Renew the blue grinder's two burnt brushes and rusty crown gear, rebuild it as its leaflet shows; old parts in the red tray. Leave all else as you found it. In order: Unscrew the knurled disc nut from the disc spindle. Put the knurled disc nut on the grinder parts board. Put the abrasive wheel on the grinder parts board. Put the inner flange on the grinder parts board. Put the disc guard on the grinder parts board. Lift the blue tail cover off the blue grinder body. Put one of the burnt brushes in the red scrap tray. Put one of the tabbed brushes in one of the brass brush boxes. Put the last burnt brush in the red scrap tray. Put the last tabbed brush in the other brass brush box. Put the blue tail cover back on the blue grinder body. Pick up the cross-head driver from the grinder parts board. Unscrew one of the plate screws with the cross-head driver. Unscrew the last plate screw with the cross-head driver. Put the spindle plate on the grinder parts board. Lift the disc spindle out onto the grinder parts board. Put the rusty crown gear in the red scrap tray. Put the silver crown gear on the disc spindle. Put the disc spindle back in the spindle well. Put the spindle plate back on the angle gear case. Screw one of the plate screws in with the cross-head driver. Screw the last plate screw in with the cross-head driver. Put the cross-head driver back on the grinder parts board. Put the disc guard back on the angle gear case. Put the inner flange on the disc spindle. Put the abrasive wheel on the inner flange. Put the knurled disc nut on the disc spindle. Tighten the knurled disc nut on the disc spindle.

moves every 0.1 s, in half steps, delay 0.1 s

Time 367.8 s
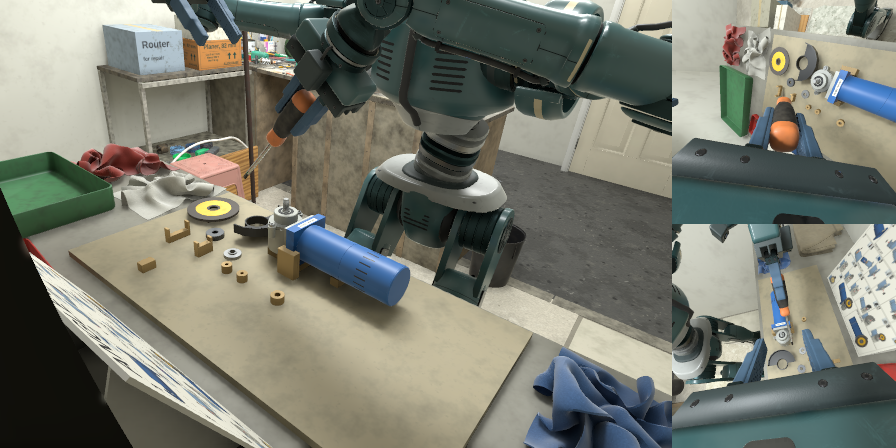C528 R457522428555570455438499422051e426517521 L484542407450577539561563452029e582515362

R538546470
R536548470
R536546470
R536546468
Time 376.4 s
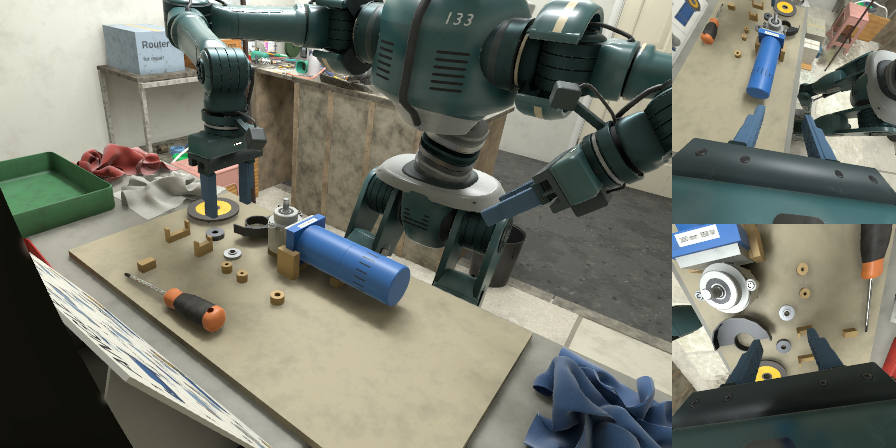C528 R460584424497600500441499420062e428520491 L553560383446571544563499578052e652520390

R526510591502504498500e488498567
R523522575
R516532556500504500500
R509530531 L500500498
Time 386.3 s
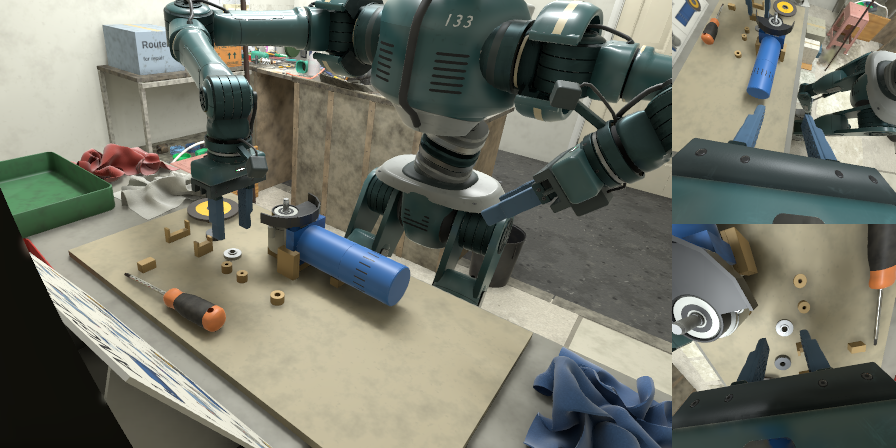C528 R461593415498600501438499421044e431523482 L553560383446571544563499578052e652521390

R498540500
R500540500
R500530498
R500526498
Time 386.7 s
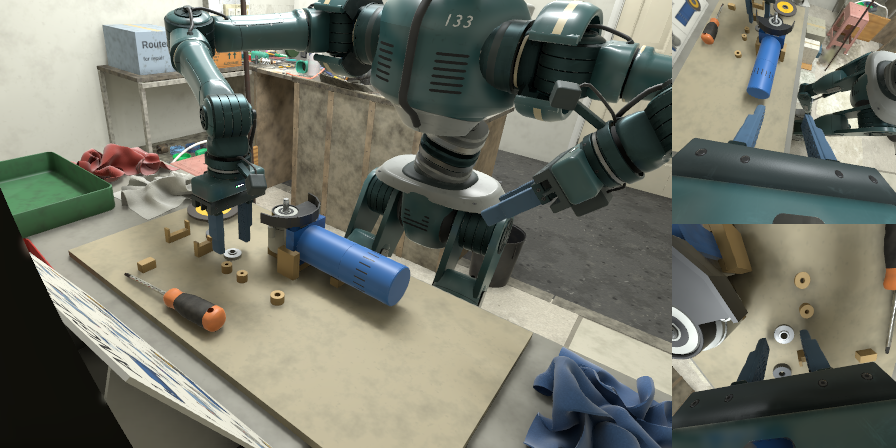C528 R460600415498600501438499421044e431526482 L553560383446571544563499578052e652521390

R502524500
hold
R500504500
hold
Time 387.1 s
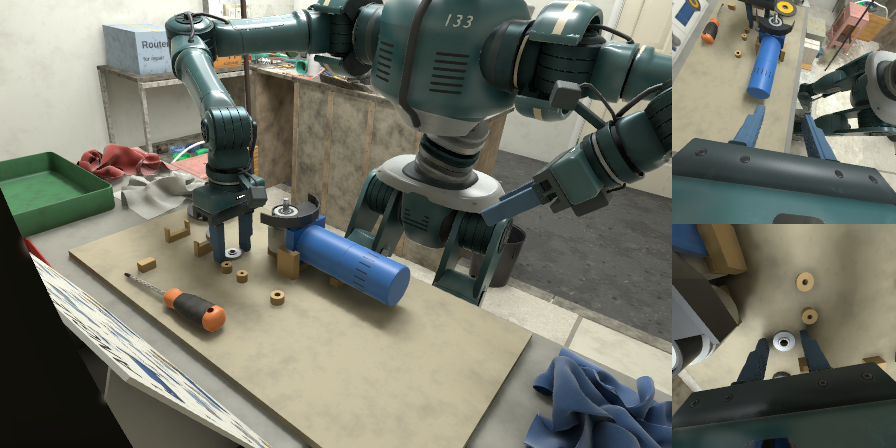C528 R461604415498600501438499421044e432529481 L553560383446571544563499578052e652521390

hold
R500500500500500500460
R500500500500500500460
R500500500500500500460
R500500500500500500466
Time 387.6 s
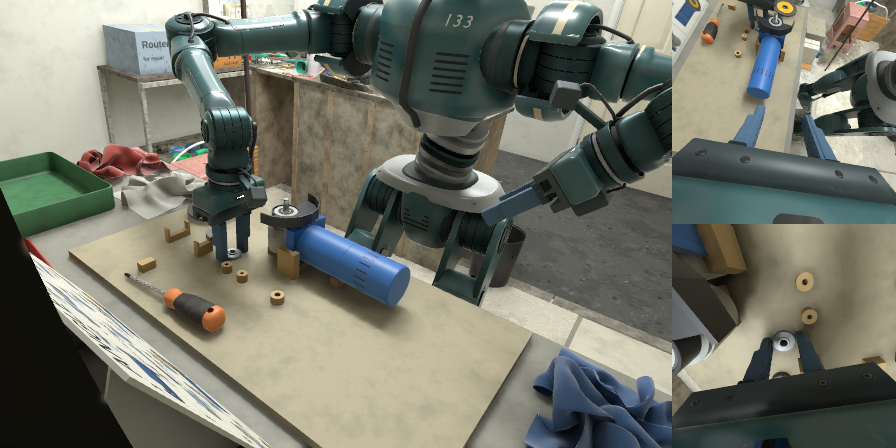C528 R461604415498600501438499421030e432529481 L553560383446571544563499578052e652521390

hold
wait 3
R500486500
R500470500
R500464500
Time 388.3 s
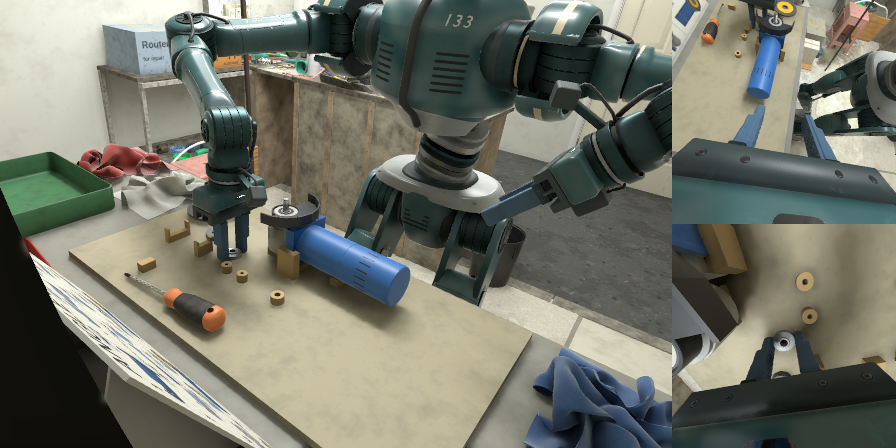C528 R461602415498600500438499421029e431527482 L553560383446571544563499578052e652521390

R500464500
R506452501
R512434502
R523424503
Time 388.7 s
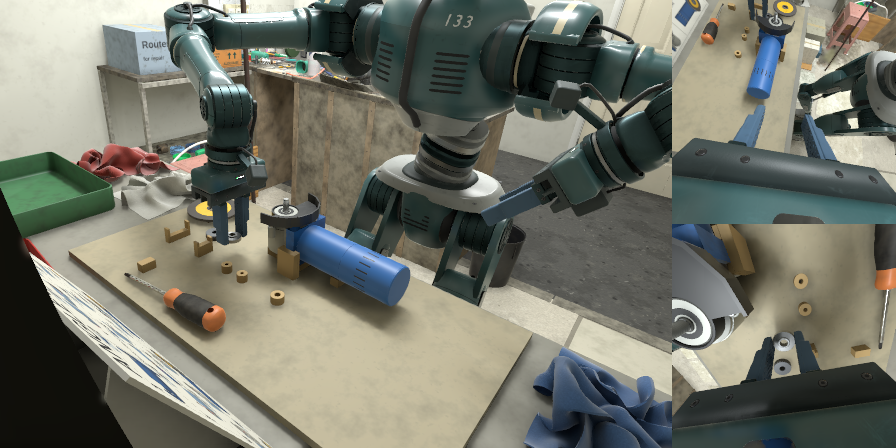C528 R461592415498600500438499421029e431522482 L553560383446571544563499578052e652521390

R531420503
R541420506
R552424508e508456487
R562434511
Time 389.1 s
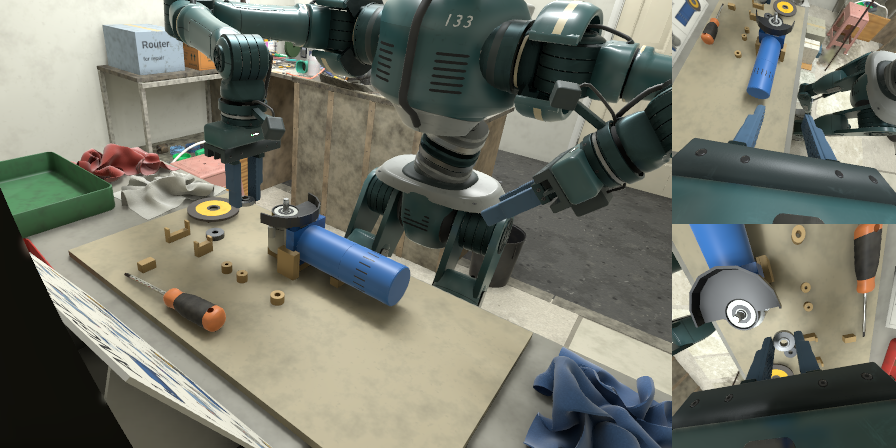C528 R468577416498600500438499421029e431516482 L553560383446571544563499578052e652521390

R567450512
R554490510
R535524507
R519536503
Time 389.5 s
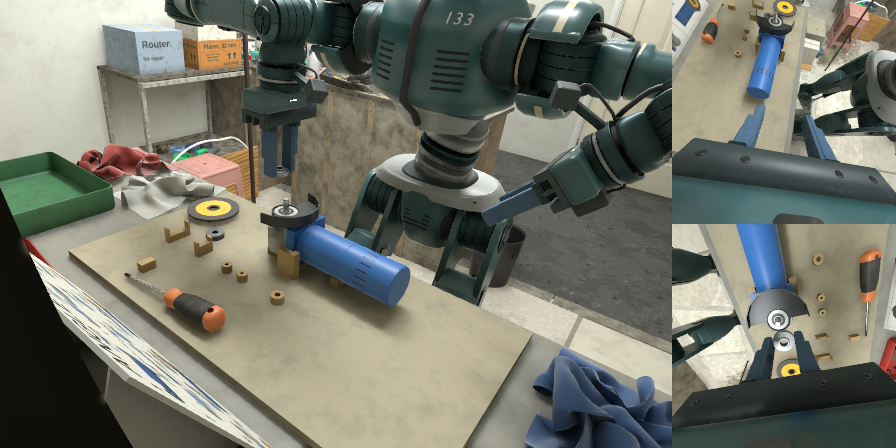C528 R482568419498600501438499421029e434511476 L553560383446571544563499578052e652520390

R504532501
R500528500500500498500
R498526500
R498516500
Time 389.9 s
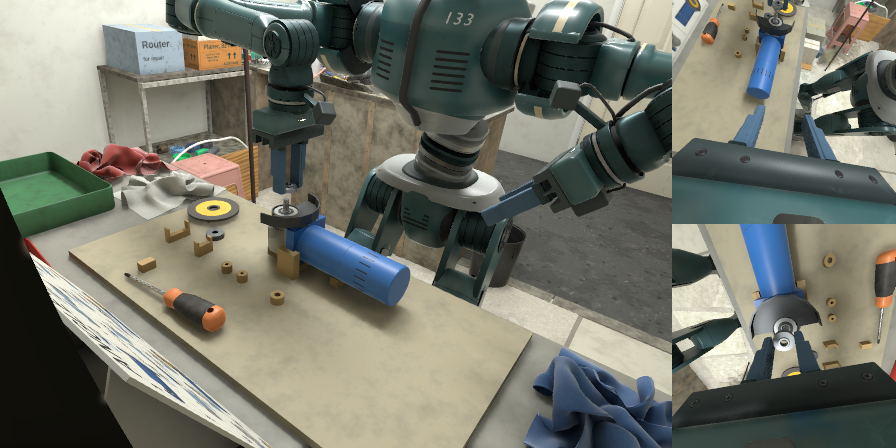C528 R483575419498600501438500421029e434515476 L553560383446571544563499578052e652520390

hold
hold
R498502498
R497504496
R498508498
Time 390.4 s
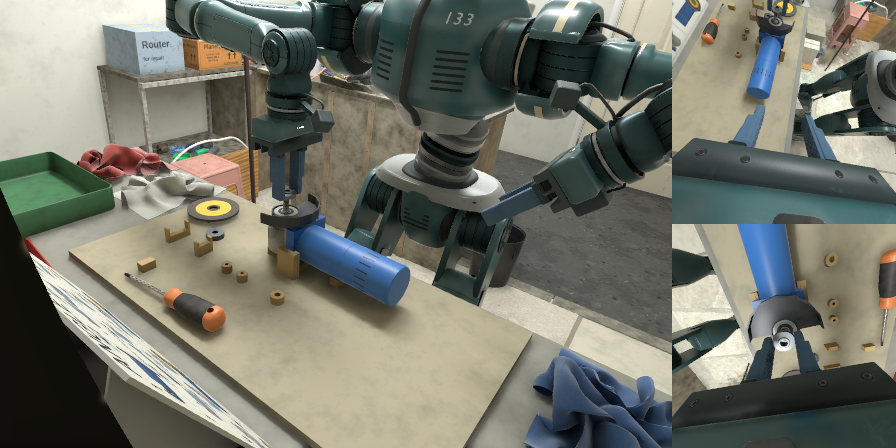C528 R482577419499600501438500421029e434515476 L553560383446571544563499578052e652520390

R500510498
R500510498
R500508498500502500500
R500510498
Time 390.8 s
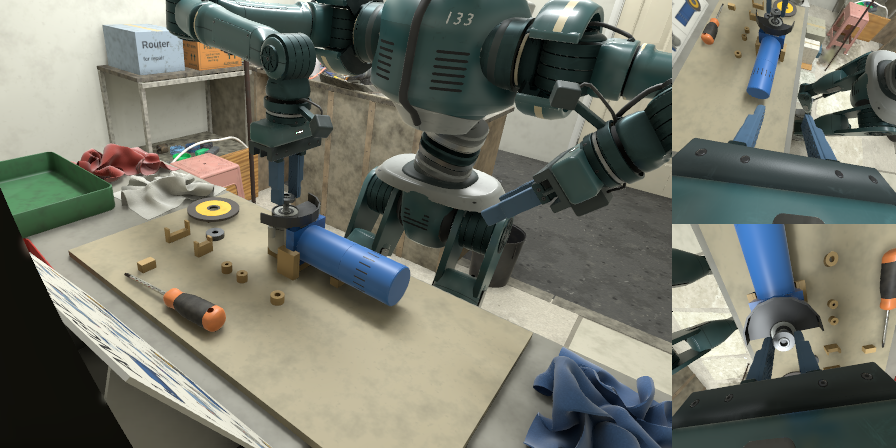C528 R482578418498600501438500421029e434516476 L553560383446571544563499578052e652520390

hold
hold
hold
R502510498
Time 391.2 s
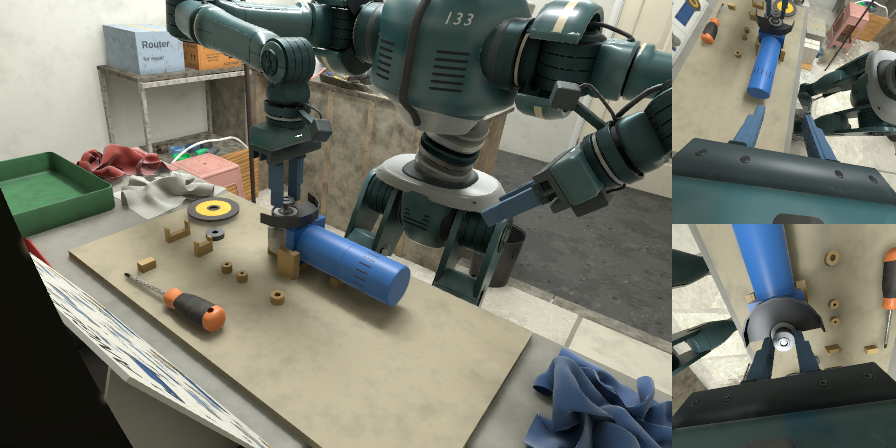C528 R482579418498600501438500422029e434517475 L553560383446571544563499578052e652520390

R500518498
R500518498
R500512500
R500506500
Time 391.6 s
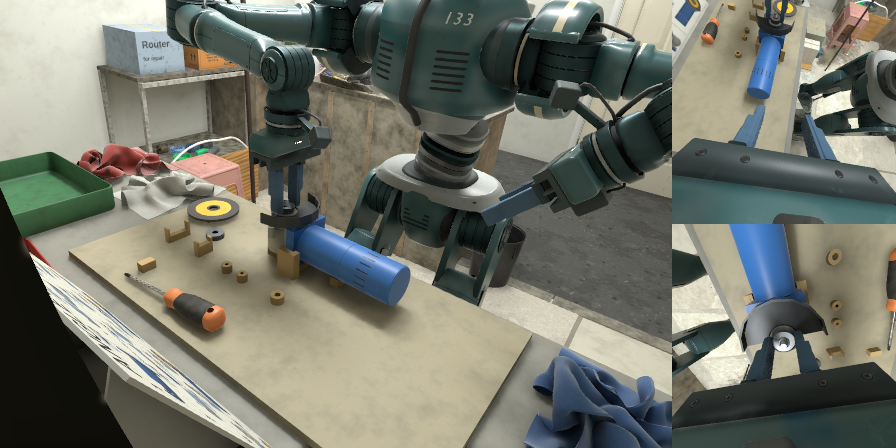C528 R482582418498600501438500422029e434518475 L553560383446571544563499578052e652520390

hold
hold
hold
R500500498500500500515
hold
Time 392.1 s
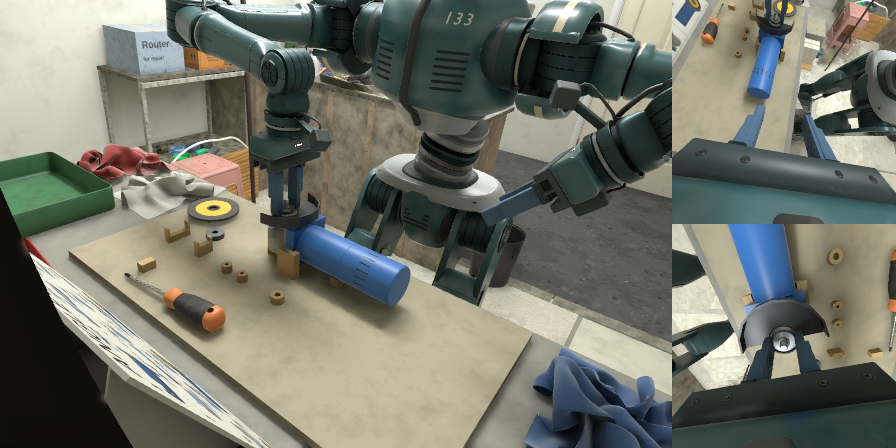C528 R482583418498600501437500422032e434518475 L553560383446571544563499578052e652520390

hold
hold
hold
hold
R500474500
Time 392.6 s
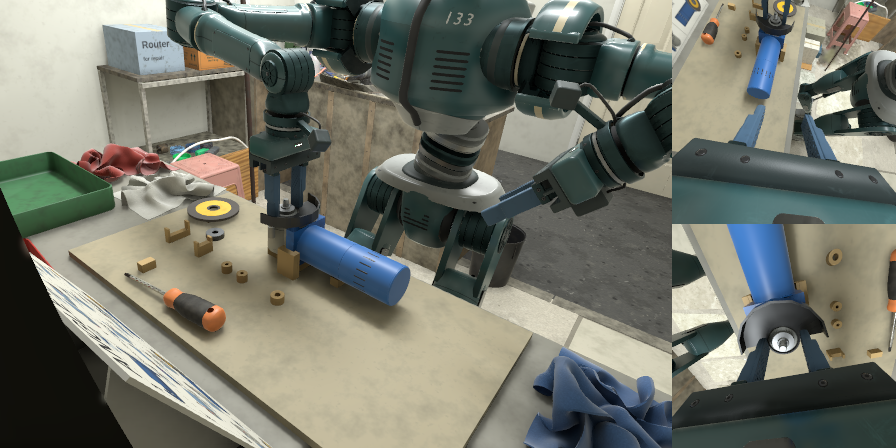C528 R482583418498600501438500422044e434518475 L553560383446571544563499578052e652520390

R499452504500500500540
R481454519500500500540
R457472539500500500540
R440488556500498500540e473490575
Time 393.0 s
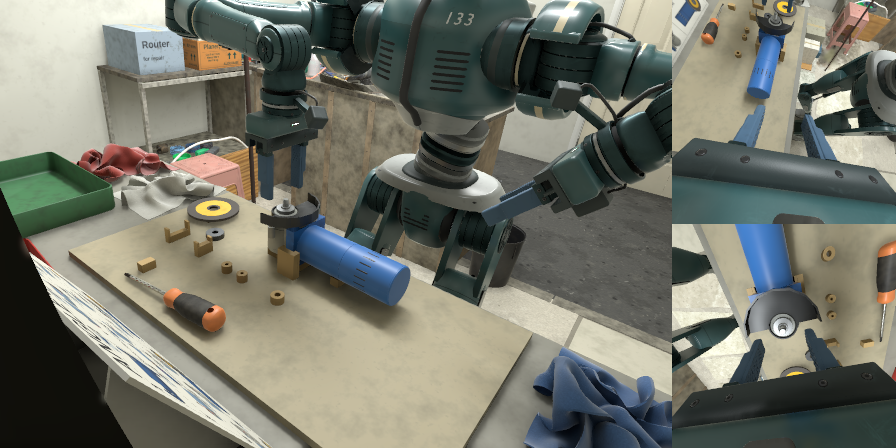C528 R478574422498600500438499422066e431514482 L553560383446571544563499578052e652520390

R432502563500498500540e473494589
R431512565500500500535
R429518565
R427526565
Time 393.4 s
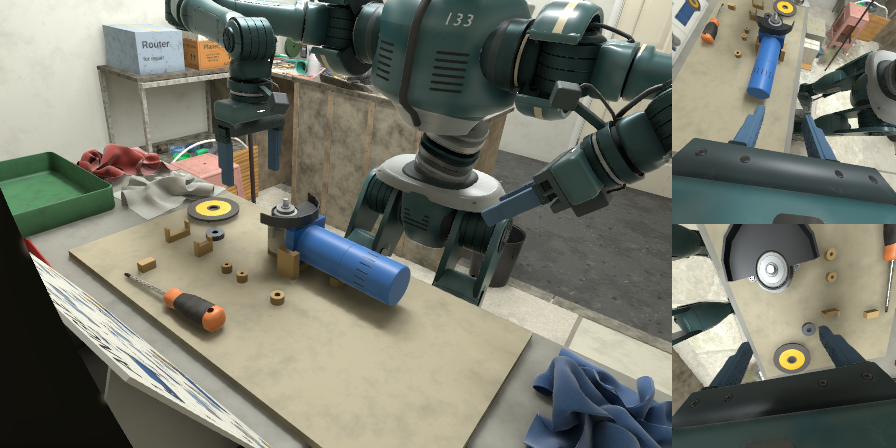C528 R464576434499600500438499422098e427514497 L553560383446571544563499578052e652521390

R427530565
R431534563
R436540558
R449544548
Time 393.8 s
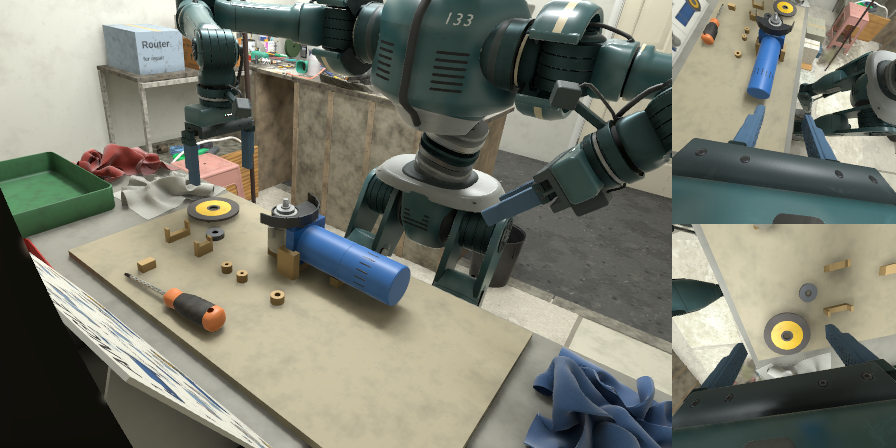C528 R447584450499600500438499422110e426520522 L553560383446571544563499578052e652520390

R465544534
R480534517
R493522505
R500512500
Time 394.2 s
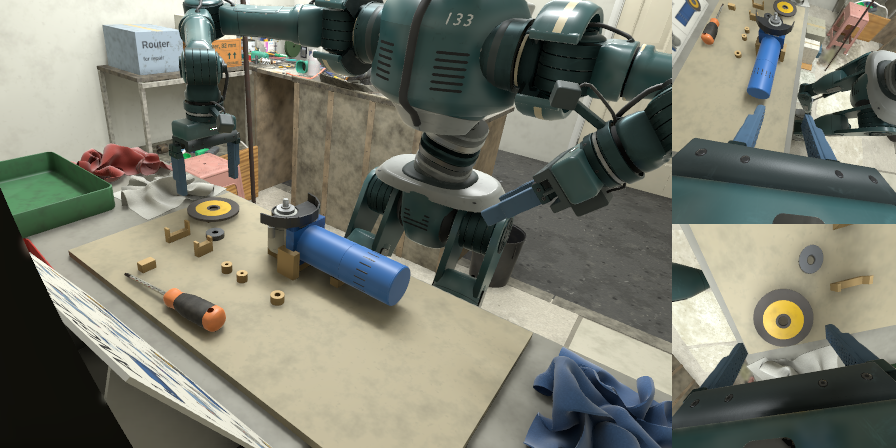C528 R442591455499600500438499422110e427522527 L553560383446571544563499578052e652520390

hold
hold
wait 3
R500498498
hold
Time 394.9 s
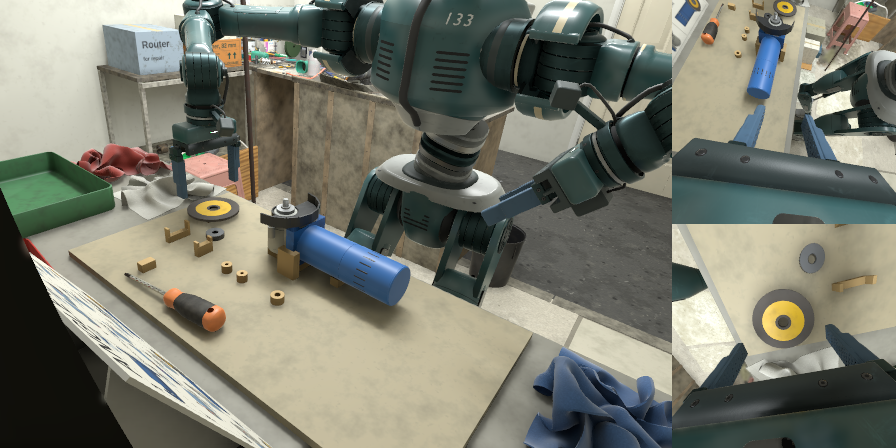C528 R442592454498600500438499422110e427522527 L553560383446571544563499578052e652520390

hold
hold
R498522502
R497544505e499504494
R497546505e499504494
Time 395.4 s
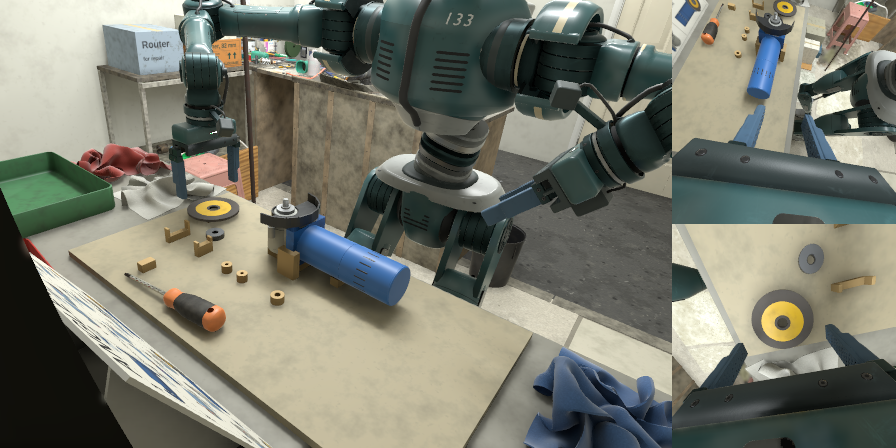C528 R442595455498600500438499422110e427523527 L553560383446571544563499578052e652520390

R498536500e499508494
R500528500500498500500e499512496
R498520500
R498510500
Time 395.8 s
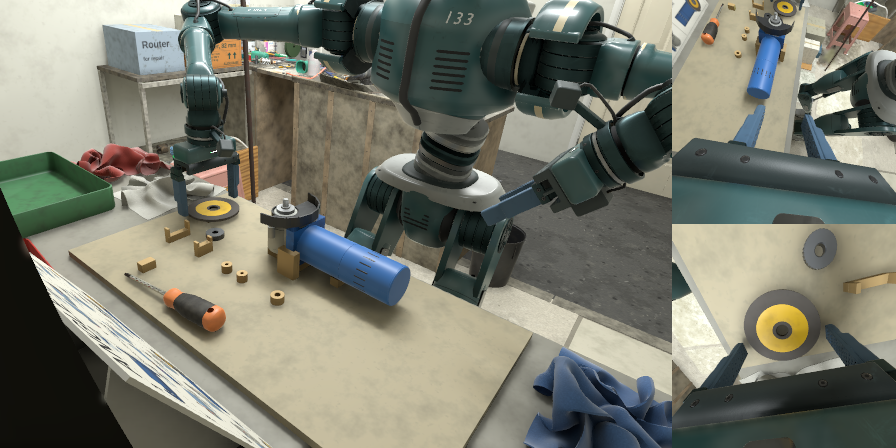C528 R441602455498600500438499421110e427524525 L553560383446571544563499578052e652520390

hold
hold
R500500500500500500460
R500500500500500500460
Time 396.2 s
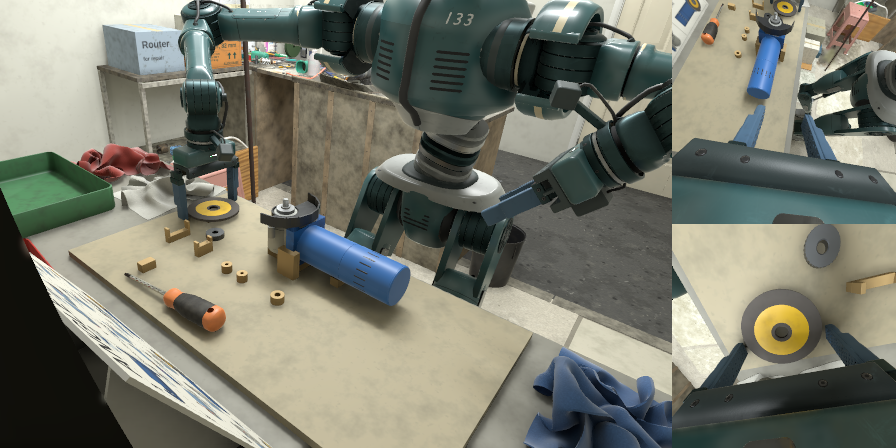C528 R441603455498600500439499421106e427525525 L553560383446571544563499578052e652520390

R500500500500500500460
R500500500500500500460
R500500500500500500490
R500500500500500500490
R500500500500500500490
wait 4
R500484500
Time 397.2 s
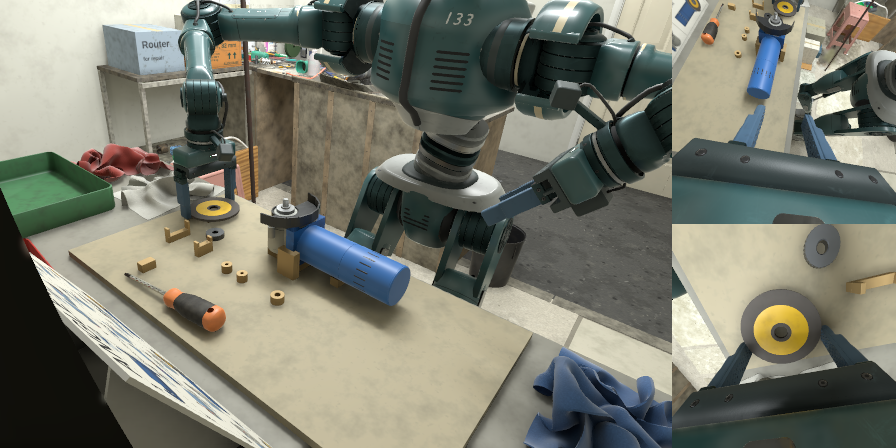C528 R441603455498600500439499421096e427525525 L553560383446571544563499578052e652520390

R504466497
R516446485
R530434469
R546434455
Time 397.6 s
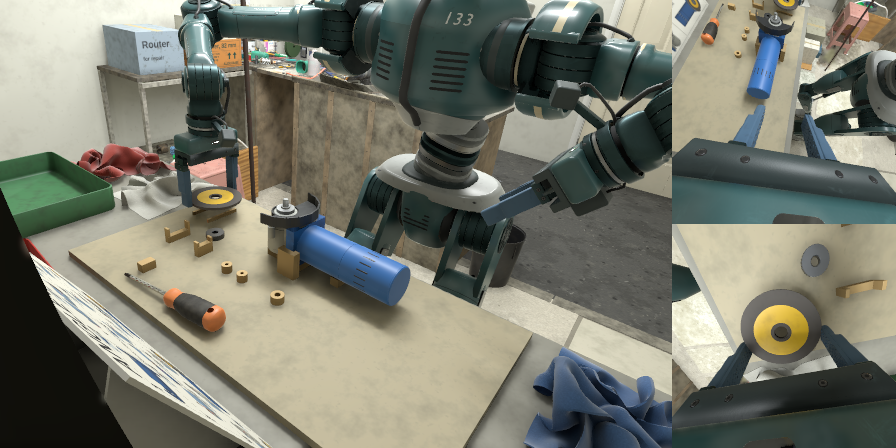C528 R444592451498600500439499421096e426522523 L553560383446571544563499578052e652520390

R557438447
R562440444e494472422 Le500502500
R564442442500502500500
R566448442
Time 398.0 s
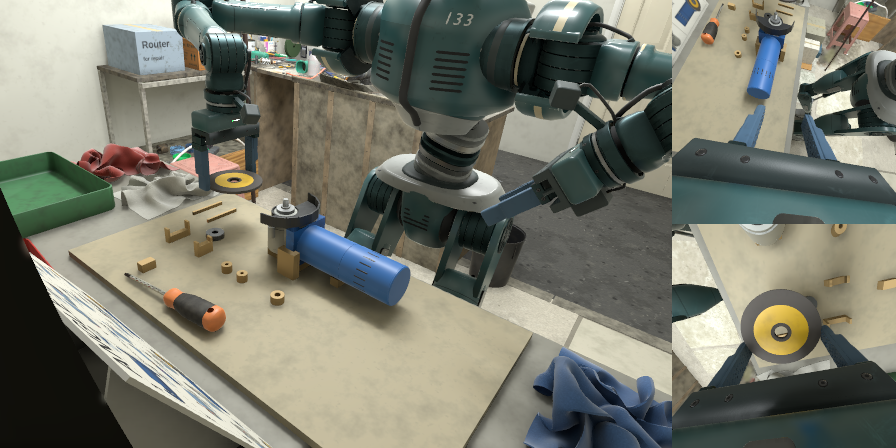C528 R458579440498600501438499421096e425517507 L553560383446571544563499578052e652521390

R566454440
R571460437
R572470439
R561496448
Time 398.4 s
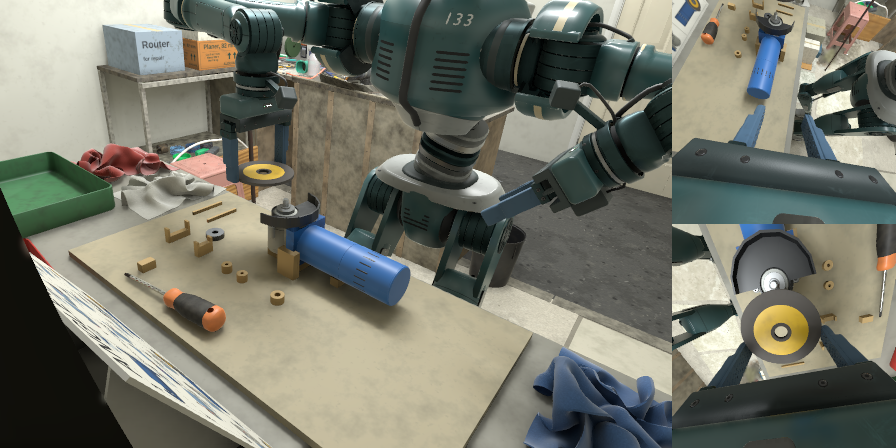C528 R473571426498600501438499422096e429513487 L553560383446571544563499578052e652521390

R545520461e520502444
R523534478
R507532493
R500520500
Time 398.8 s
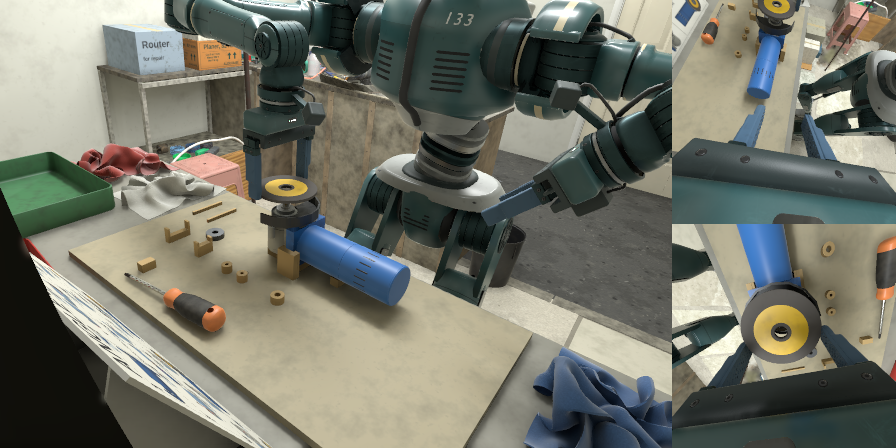C528 R479576421498600501438499422096e432514479 L553560383446571544563499578052e652520390

R500506500
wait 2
R500500500
R498502500
R500508500
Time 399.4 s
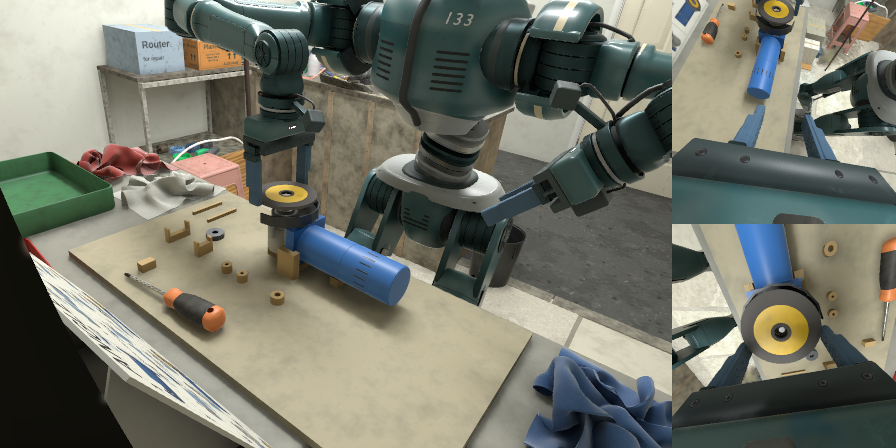C528 R480577421498600500438499422096e432515479 L553560383446571544563499578052e652520390

R500514498
R500516498
R500516500
R500516502
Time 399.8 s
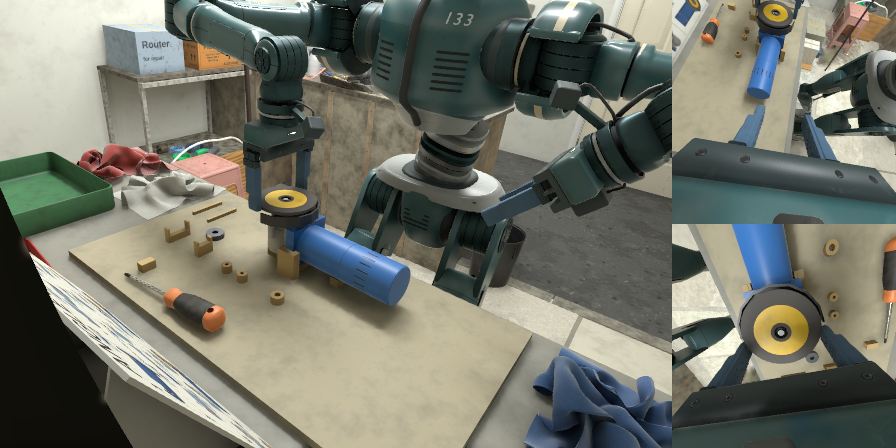C528 R479580421498600501438499422096e432517479 L553560383446571544563499578052e652520390

R500514502
R500508500
hold
hold
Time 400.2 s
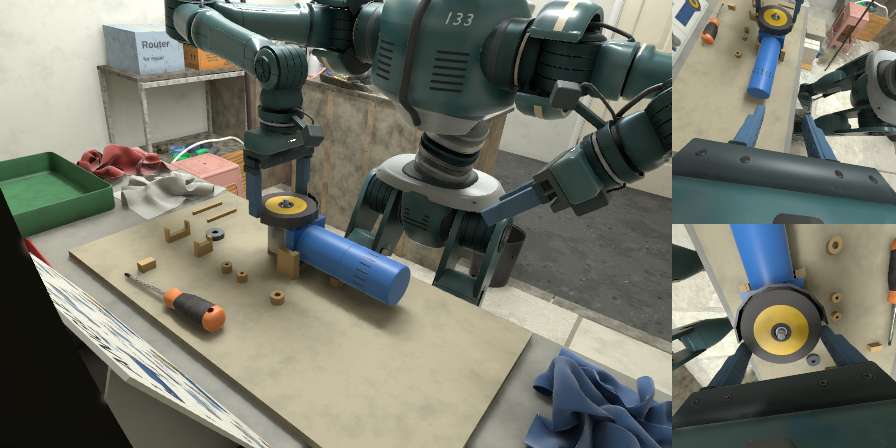C528 R479582421498600500438499422096e432518479 L553560383446571544563499578052e652520390

R500500500
R500500500500500500514
hold
hold
hold
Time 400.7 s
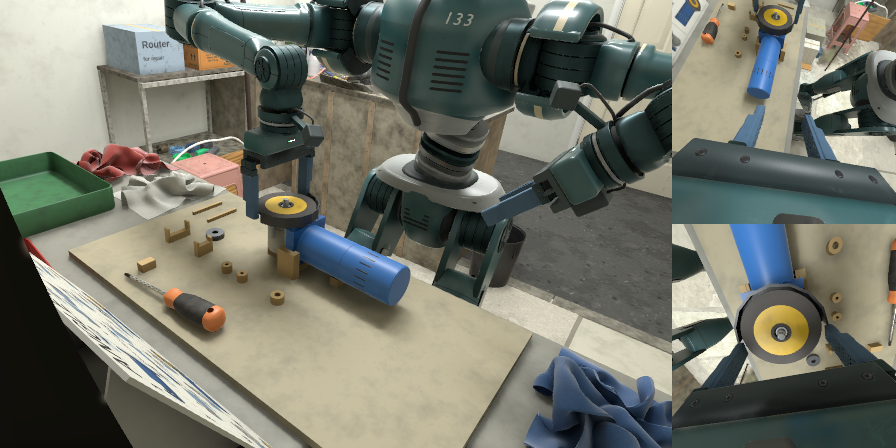C528 R479582421498600500438499422110e432518479 L553560383446571544563499578052e652520390

hold
hold
R500474500
R498452500500500500460
R481462505500500500460
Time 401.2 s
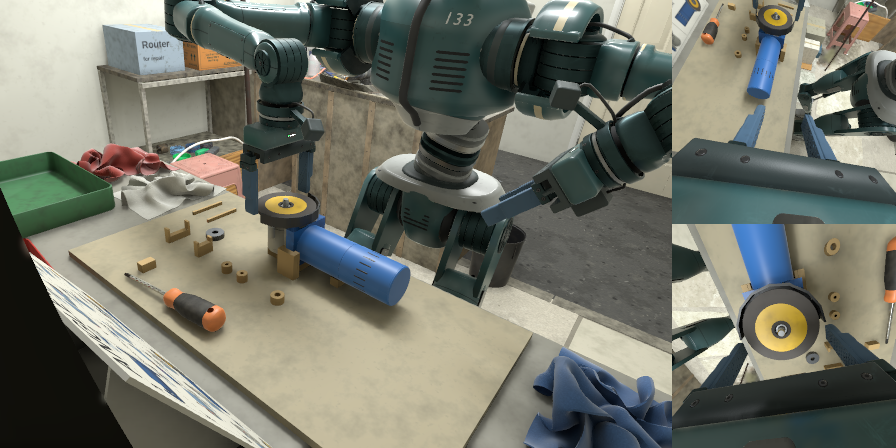C528 R479577421498600500438499422107e432515479 L553560383446571544563499578052e652520390

R459486512502498500460
R442508517502500500460
R434522520500500500460
R434530520500500500465
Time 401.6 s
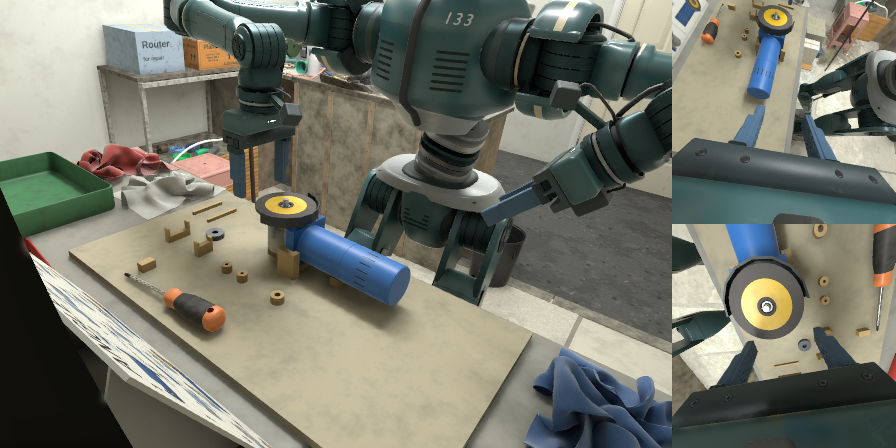C528 R468577424498600501438500421071e429516488 L553560383446571544563499578052e652520390

R436534520
R438538521e490512542
R444540520e493508535
R456538515e494514527
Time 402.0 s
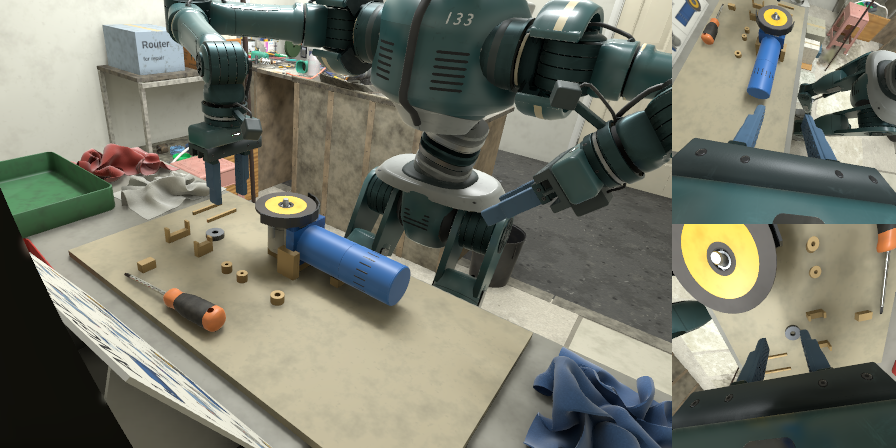C528 R454586428499600501438500421045e426519497 L553560383446571544563499578052e652521390

R469534509e496514517
R484528504e499514508
R496522501e500510500
hold
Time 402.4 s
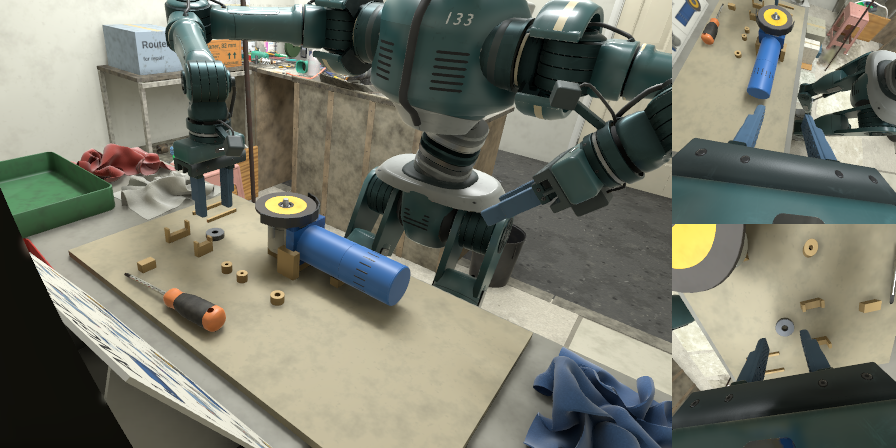C528 R450592429498600501438500421045e426522499 L553560383446571544563499578052e652520390

hold
R500500498
hold
R500504500
R500524500
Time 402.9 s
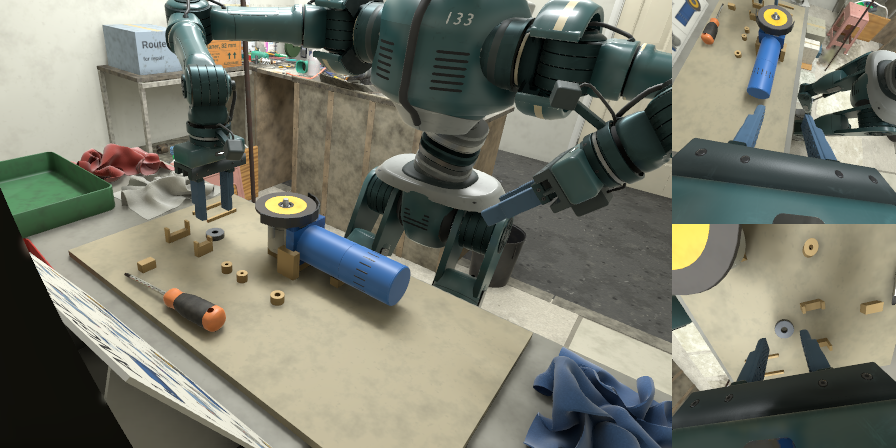C528 R450592429498600501438500421045e426522499 L553560383446571544563499578052e652520390

R500542500
R500542500
R500532502
R500526500
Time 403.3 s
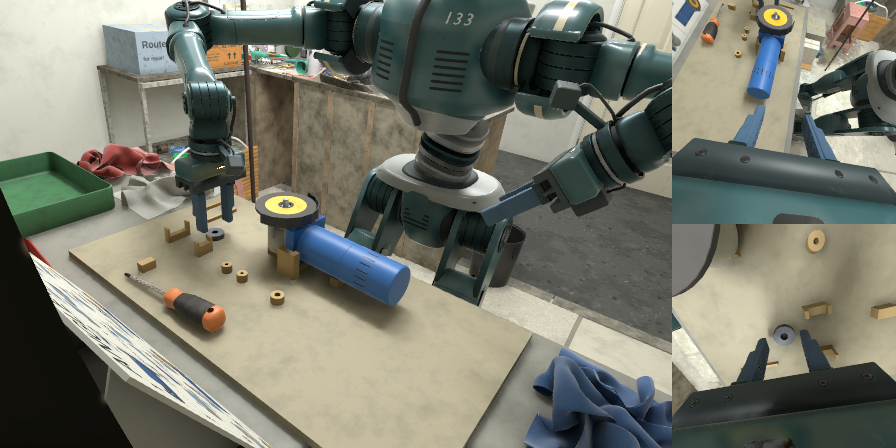C528 R450600429498600501438500421045e426526498 L553560383446571544563499578052e652520390

R500522500
R500514500
hold
hold
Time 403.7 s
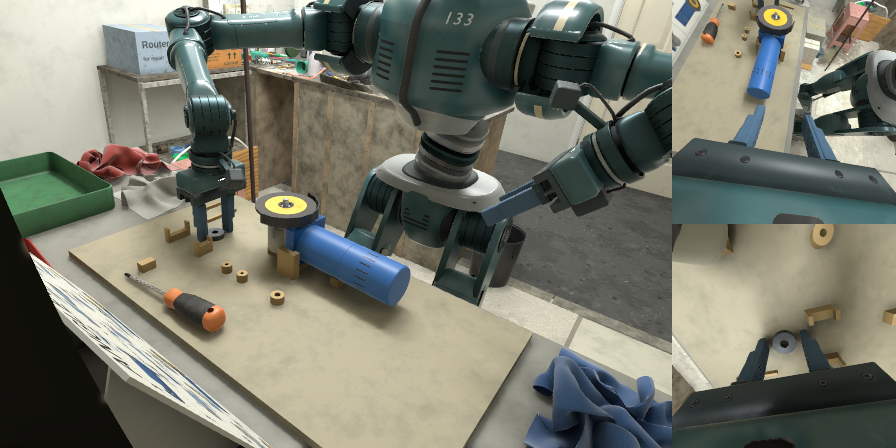C528 R450604429498600501438500421045e427527498 L553560383446571544563499578052e652520390

hold
R500500500500500500460
R500500500500500500460
R500500500500500500462
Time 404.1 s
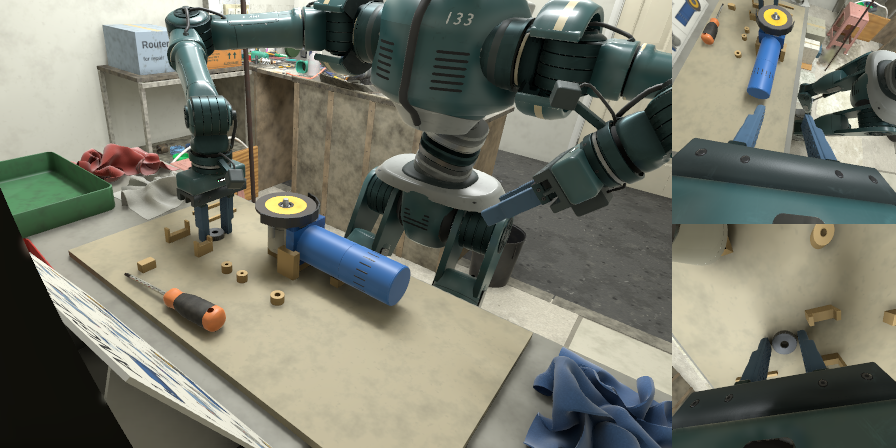C528 R450604429498600501438500421032e427527498 L553560383446571544563499578052e652520390

hold
hold
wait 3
R500478500
R502456498500496500500
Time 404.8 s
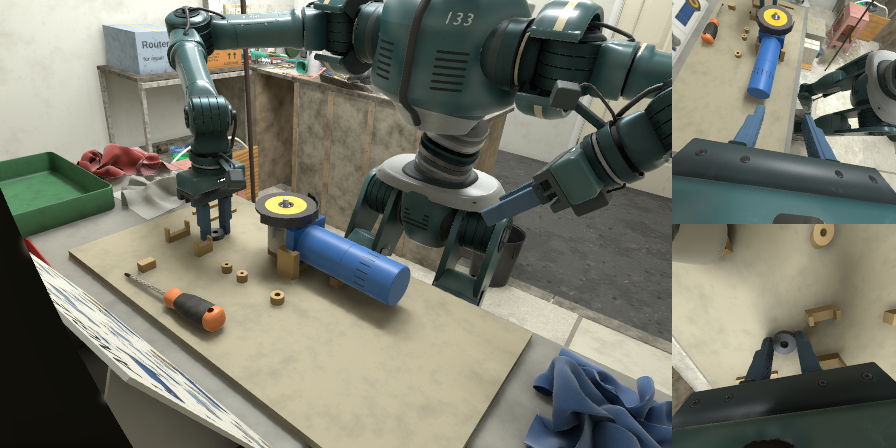C528 R450602429498600501438500421031e427527498 L553560383446571544563499578052e652520390

R510442497500484500500
R521436495500470500500
R533432491500462500500
R543430488500462500500
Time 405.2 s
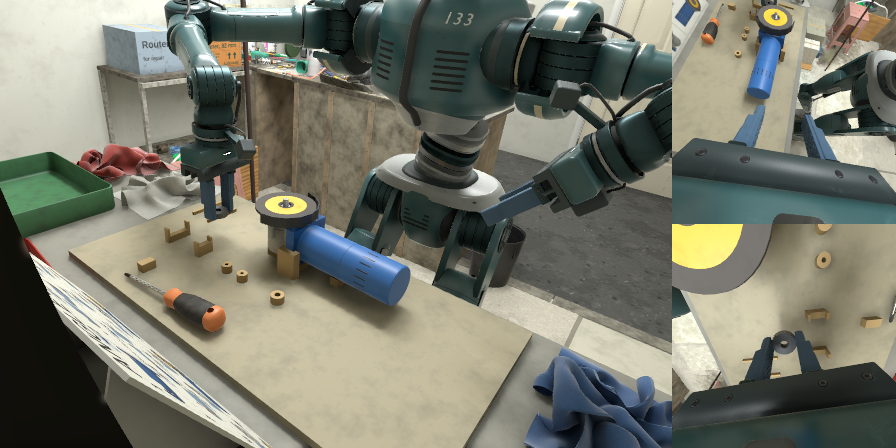C528 R455588428498600500455499411031e426521497 L553560383446571544563499578052e652520390

R550430482500462500500e507462469
R556434480500462500500
R560438479500464500500
R566442480502462500500
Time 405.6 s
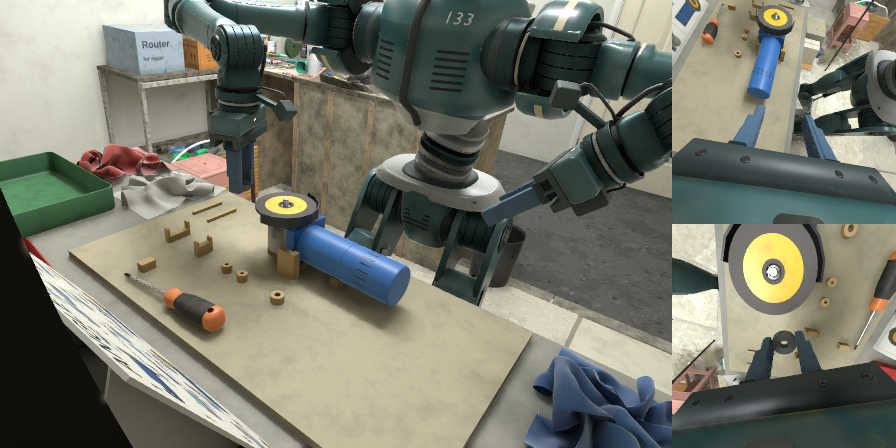C528 R465575425498600499479499402031e428515492 L553560383446571544563499578052e652520390

R571452477502462500500
R573466475500462500500
R554498480500464498500
R532528487500466498500
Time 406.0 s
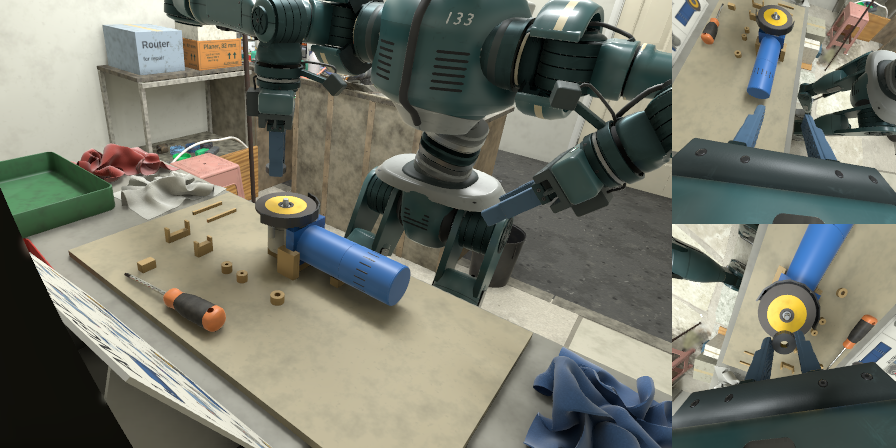C528 R481567419498600499511500401031e433511478 L553560383446571544563499578052e652520390

R515538494500478500500
R506530499
R500526500
R498524500
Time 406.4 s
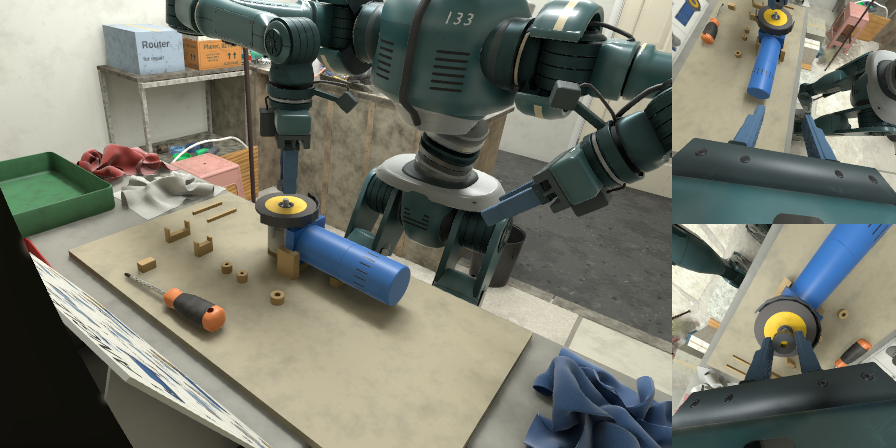C528 R484574419498600499521500402031e434514475 L553560383446571544563499578052e652520390

R498516500
hold
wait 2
R500500498
R499504496
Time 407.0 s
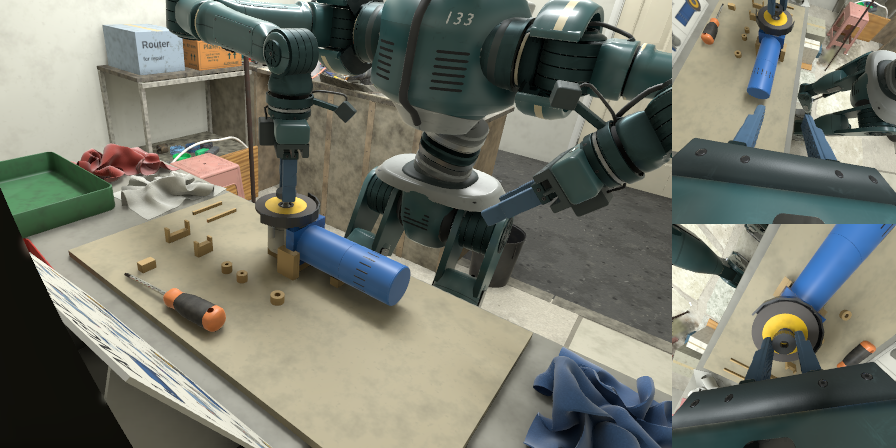C528 R483576419498600499520500402031e434515475 L553560383446571544563499578052e652520390

R499510496
R500514498
hold
hold
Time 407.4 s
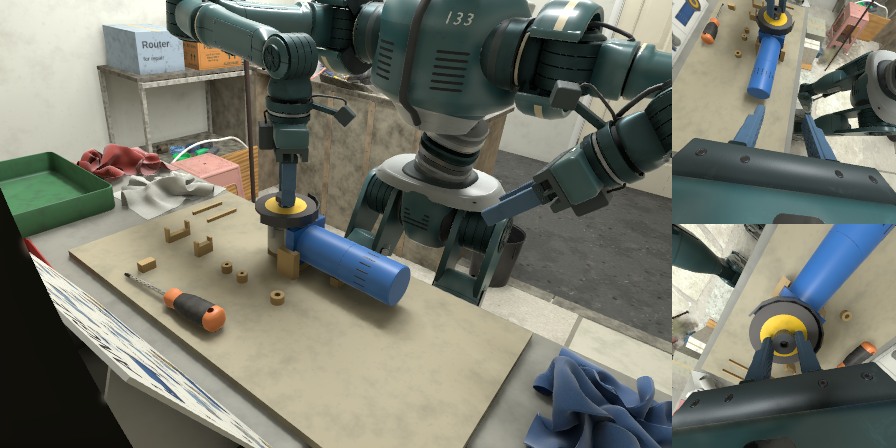C528 R483578418498600499520500402031e434516475 L553560383446571544563499578052e652520390

hold
R500502500500544498500e500492502
R500502500498588498500
R500502498500602500500
